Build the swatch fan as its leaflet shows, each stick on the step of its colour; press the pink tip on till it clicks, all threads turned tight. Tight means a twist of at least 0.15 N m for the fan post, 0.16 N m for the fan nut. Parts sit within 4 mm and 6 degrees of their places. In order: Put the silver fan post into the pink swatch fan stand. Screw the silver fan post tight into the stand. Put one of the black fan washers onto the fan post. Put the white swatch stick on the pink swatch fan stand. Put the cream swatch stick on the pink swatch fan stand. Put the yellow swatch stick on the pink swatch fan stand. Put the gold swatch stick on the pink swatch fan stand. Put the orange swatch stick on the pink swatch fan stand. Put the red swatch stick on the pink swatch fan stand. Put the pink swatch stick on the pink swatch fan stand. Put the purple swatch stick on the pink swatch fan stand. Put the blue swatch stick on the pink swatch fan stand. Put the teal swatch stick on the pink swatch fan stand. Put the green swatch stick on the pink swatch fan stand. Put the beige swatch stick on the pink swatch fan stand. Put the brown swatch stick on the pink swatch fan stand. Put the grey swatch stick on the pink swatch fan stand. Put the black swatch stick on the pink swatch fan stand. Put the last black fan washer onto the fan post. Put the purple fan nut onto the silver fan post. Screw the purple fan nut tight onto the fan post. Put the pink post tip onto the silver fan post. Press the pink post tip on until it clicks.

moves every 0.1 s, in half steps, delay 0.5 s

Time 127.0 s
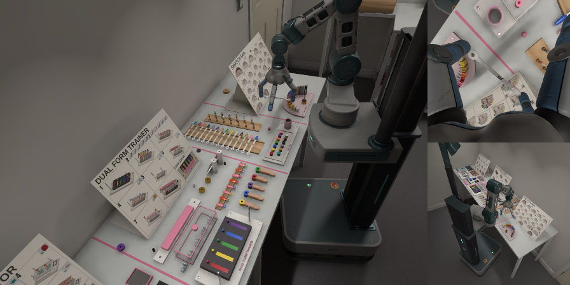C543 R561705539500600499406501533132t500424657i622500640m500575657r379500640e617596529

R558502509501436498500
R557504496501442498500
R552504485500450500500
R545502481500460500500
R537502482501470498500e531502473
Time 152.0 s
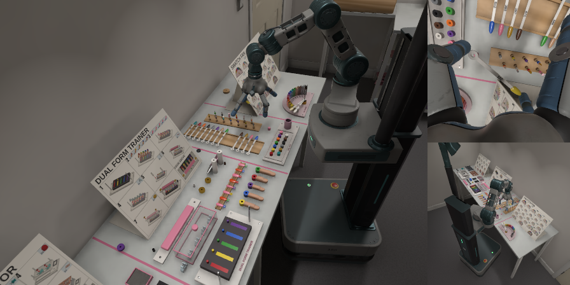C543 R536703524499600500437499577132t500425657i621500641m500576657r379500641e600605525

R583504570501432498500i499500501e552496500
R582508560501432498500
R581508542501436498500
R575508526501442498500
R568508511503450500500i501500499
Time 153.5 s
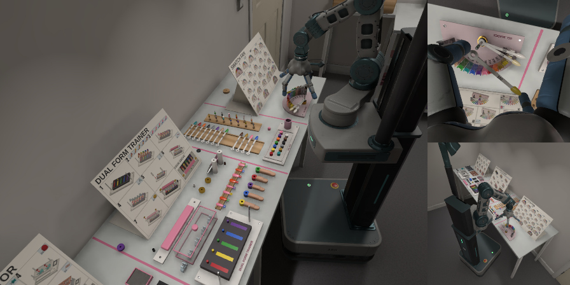C543 R588706555499600500413500451132t500425657i621500640m500576657r379500641e635597523

R500514500500498500500
R500520500
R500524500500498500500
R500524500
R500522500
R500516500
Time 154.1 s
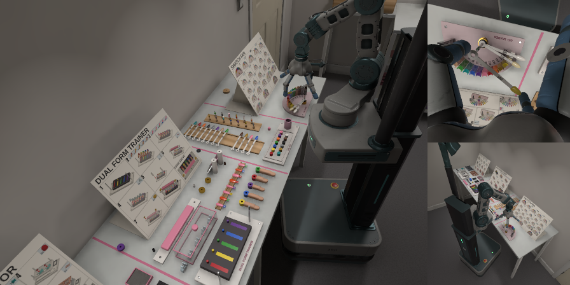C543 R588707554500600500413500450132t500425657i622500640m500576658r379500641e635597523

R500512500
R498508499
R498506499
hold
hold
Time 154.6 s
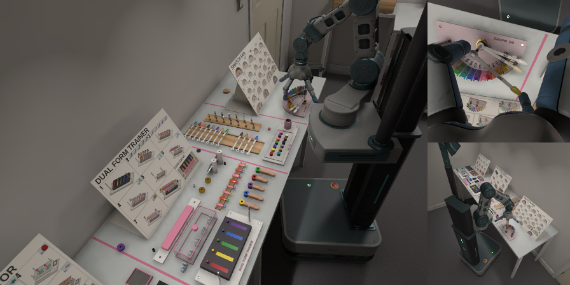C543 R588713554500600500414500449132t500425657i622500640m500576658r379500641e631598526

hold
R500506500
R500516500
R499528502
R500536500e478516511
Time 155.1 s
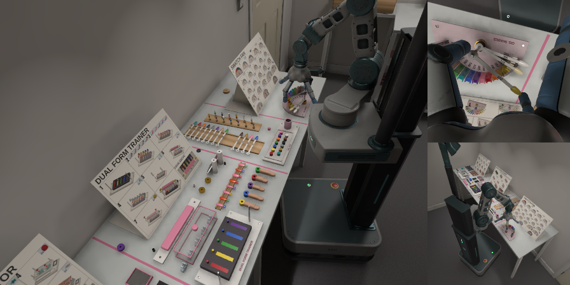C543 R588715554500600500414500449132t500425657i622500640m500576658r379500641e630598527

R500536500
R503532500
R502526501
R500522500
R500514500
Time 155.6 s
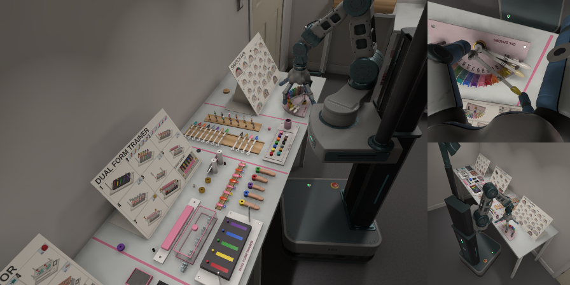C543 R588721554501600500414501449132t500425657i622500640m500576658r379500641e626600529

R500508500
hold
hold
hold
Rm500499500
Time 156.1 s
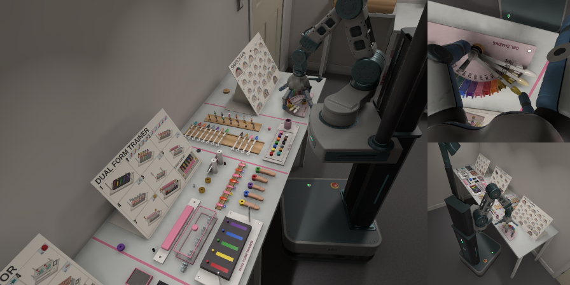C543 R588727554500600500414500449132t500425657i622500640m500576658r379500641e622602531

Rt500501500m500499500
Rt500498500m500502500
Rt500496500m500504500
Rt500496500
Rt500496500m500502500
Rt500498500i502500499r498500498
Ri502500498
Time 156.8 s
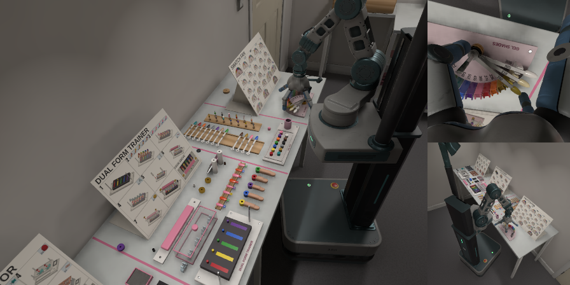C543 R588728554500600500414500449132t500425657i622500640m500576658r379500641e622603532

Rr498500498
Rm500501500
Ri501500499r499500499
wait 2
R500488500
R500472500
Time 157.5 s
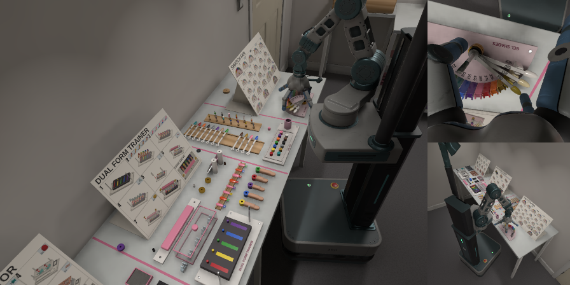C543 R588728554500600500414500449141t500420657i624500639m500580658r376500639e622603532

R500450500
R500432500
R497430500500502500500
R490440503500506500500
R475458507498516499500
R457472509498530499500
R441486497500546500500
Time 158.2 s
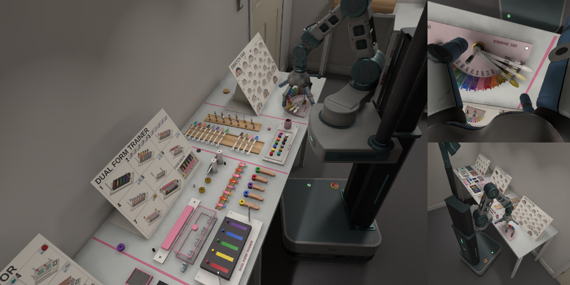C543 R588720554500600500414500449141t500420657i624500638m500580658r376500638e626600529

R429492482500558500500
R424494462499564502500
R425496447499568502500e461510497
R429498438500568500500e460512491
R431498432500568500500
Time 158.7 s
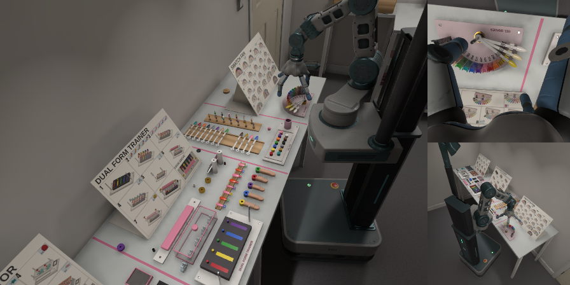C543 R582707556500600500407500464141t500420657i624500638m500580658r376500638e631598526

R428500428499568502500
R430502426499568502500
R431502425499568502500
R429504423499568502500
R430506426499568502500e438512491
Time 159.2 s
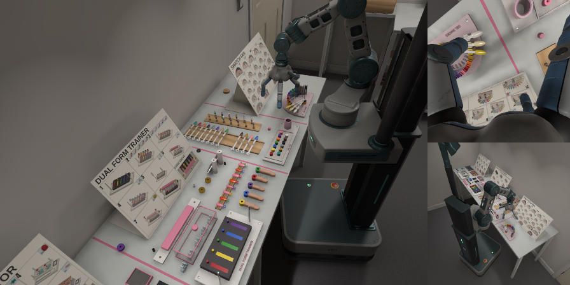C543 R562706543501600500403500524141t500420657i624500638m500580658r376500638e620600527

R431508427499568502500e434514490
R431510432499568502500e434518486
R432514433499570502500
R434520437499570502500
R437528444500568500500
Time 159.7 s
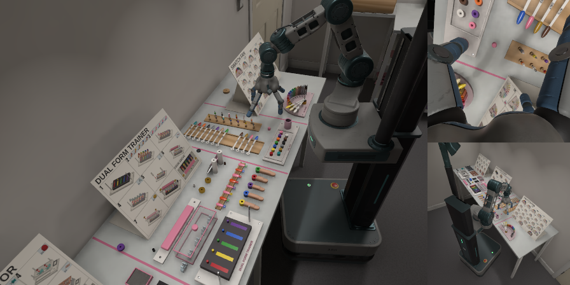C543 R544707523501600500436500577141t500420657i624500638m500580658r376500638e606603524

R443534453500562500500
R450538460500556503500
R462544471500548503500
R472548480499538502500
R482548487499526502500
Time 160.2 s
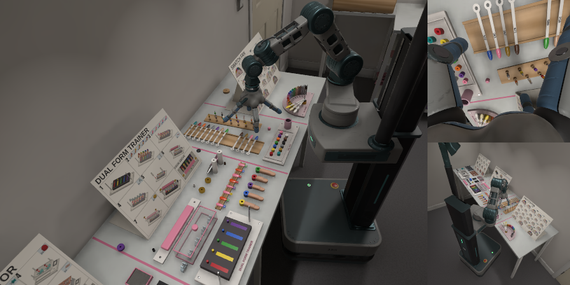C543 R524712503501600500502500600141t500420657i624500638m500580658r376500638e584610518

R489544492499514502500e483528493
R495534497499506502500
R497520500
R500508500
R502502501500500500500
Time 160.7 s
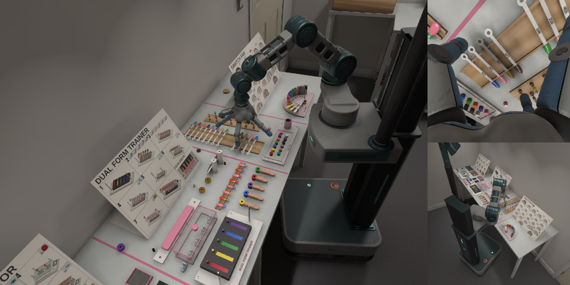C543 R515722496501600500539500592141t500420657i624500638m500580658r376500638e573618514

hold
hold
R500500500
hold
R500502500
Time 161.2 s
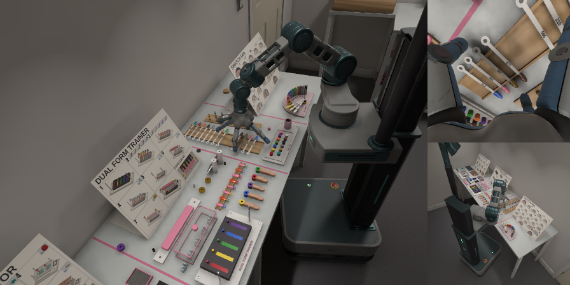C543 R514729495500600500544500590141t500420657i624500638m500580658r376500638e570622513

R500508500
R500514500
R500522500
R501526498
R501520498
R500512500
hold
R500502500
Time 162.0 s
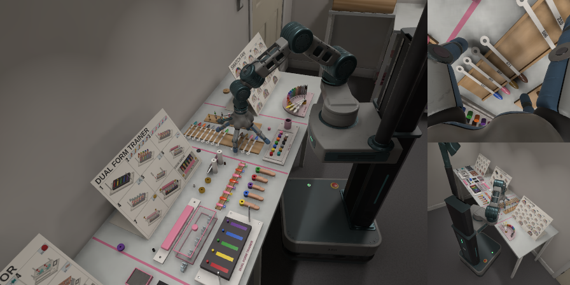C543 R514730495500600500544500590141t500420657i624500638m500580658r376500638e570623513

hold
R500500500
Rt500505500m500496500
hold
Rt500505500m500496500
